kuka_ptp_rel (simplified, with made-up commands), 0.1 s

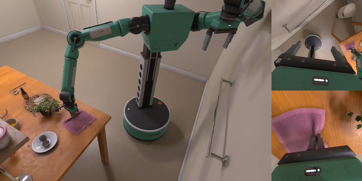R joints 17 83 -74 68 -69 36 -154, 289 -764 765, 0 0 -100, -81 -59 -1, 8. L joints 117 12 -86 75 113 -105 68, 579 -11 1409, 0 0 -100, 0 -100 0, 110. Torso joints 775. Camera 1118 -598 1727, -69 26 -67, 30 95 7

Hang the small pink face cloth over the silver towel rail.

R: PTP_REL {A1 0.12, A2 0.60, A3 0.01, A4 0.88, A5 -0.39, A6 0.06, A7 0.62}
R: GRIP(6.8)
L: PTP_REL {A1 0.00, A2 0.07, A3 0.01, A4 0.08, A5 0.01, A6 0.01, A7 0.02}
